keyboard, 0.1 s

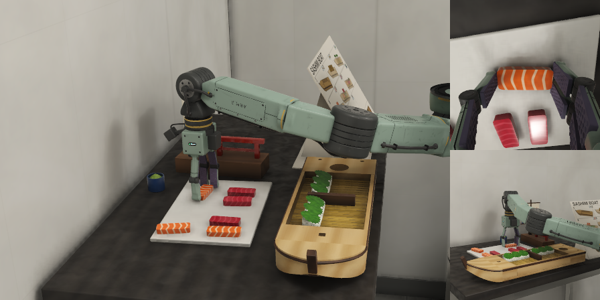R -82 622 1470, 0 100 0, 35 0 94, 68. Base. Camera 652, -2 34 94, 100 5 0

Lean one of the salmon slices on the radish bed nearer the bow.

> r1 x3
